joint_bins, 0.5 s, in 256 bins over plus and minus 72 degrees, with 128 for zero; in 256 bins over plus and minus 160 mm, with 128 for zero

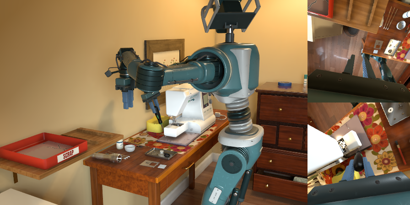R joints 84 24 -99 67 -88 96 59, 510 -190 946, -27 -18 -95, 24 94 -24, 25. L joints 91 77 -79 123 97 -99 46, 358 328 1095, 1 0 -100, 1 -100 0, 24. Torso joints 469. Base. Camera -365 1397 1382, 48 -85 -21, -87 -49 -2

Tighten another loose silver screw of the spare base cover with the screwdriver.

128 127 127 127 129 127 232 1 128 128 128 128 128 128 128 57 128 128 128 128
